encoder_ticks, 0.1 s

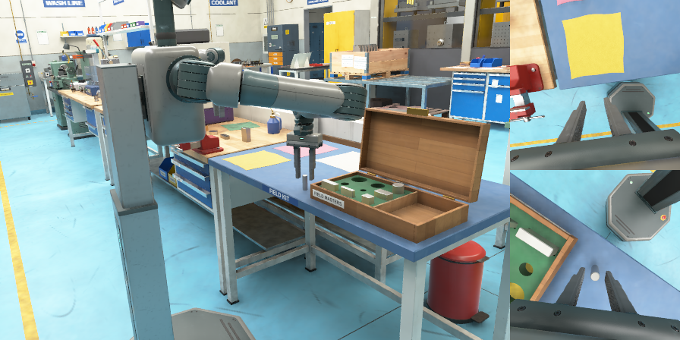R joints 79 24 -99 109 76 -80 53, 516 -56 58, -1 0 -100, -56 83 0, 45. L joints 100 89 -91 137 -84 96 -123, 360 440 248, 0 0 -100, 15 -99 0, 41. Torso joints 799. Base. Camera -264 -1387 566, 38 88 -30, 91 -41 -5
2946,2325,918,3293,2911,1133,2651,45,3185,3058,1010,3607,1098,3139,649,41,799,0,0,2048

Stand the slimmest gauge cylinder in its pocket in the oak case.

2937,2324,913,3288,2900,1138,2649,45,3184,3058,1010,3607,1098,3139,649,41,799,0,0,2048
